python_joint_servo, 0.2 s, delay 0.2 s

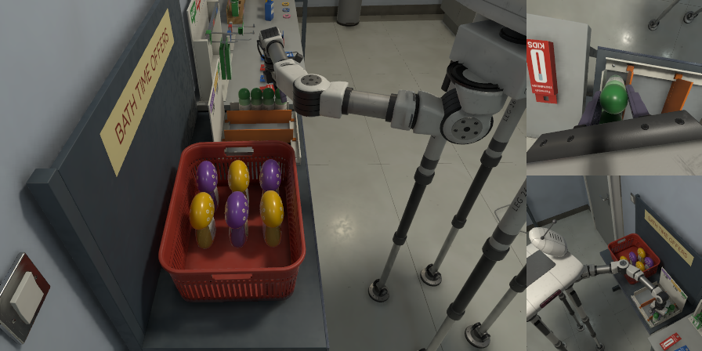R joints 33 88 88 66 83 89 78, 465 -587 105, -17 -1 -99, -5 100 0, 41. Torso joints 652. Base. Camera 908 552 839, -22 -70 -68, -95 33 -2
arm.servo_j([0.570, 1.540, 1.545, 1.156, 1.441, 1.546, 1.369])
arm.gripper.move(0.041)
torso.move(0.652)
base.move(0.000, 0.000, 0.000)

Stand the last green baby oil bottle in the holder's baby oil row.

arm.servo_j([0.569, 1.539, 1.545, 1.158, 1.441, 1.544, 1.369])
arm.gripper.move(0.053)
